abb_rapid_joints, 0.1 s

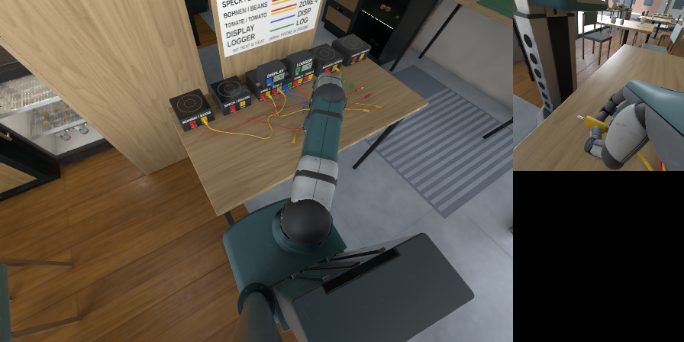R joints 38 75 51 99 -129, 418 -329 830, -53 -18 -83, -23 97 -6, 1, tips 18 34 105, 18 57 108, 7 45 62. Torso joints 646. Base. Head -23 62. Camera -1 148 1579, 43 -18 -88, -39 -92 0
MoveAbsJ [38.4,75.0,51.3,99.4,-129.1], vmax, fine, tool0;
g_MoveTo 1.4;
Set_thumb [17.9,34.4,105.5];
Set_index [18.3,56.9,108.0];
Set_middle [6.6,44.7,62.5];
Set_torso [646.2];
Set_base [0.0,0.0,0.0];
Set_head [-22.7,62.0];

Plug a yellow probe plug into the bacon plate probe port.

MoveAbsJ [35.6,70.2,55.6,95.3,-115.1], vmax, fine, tool0;
g_MoveTo 0.0;
Set_thumb [18.9,42.4,101.5];
Set_index [20.9,45.9,101.0];
Set_middle [6.6,44.8,61.9];
Set_base [0.1,0.0,0.0];
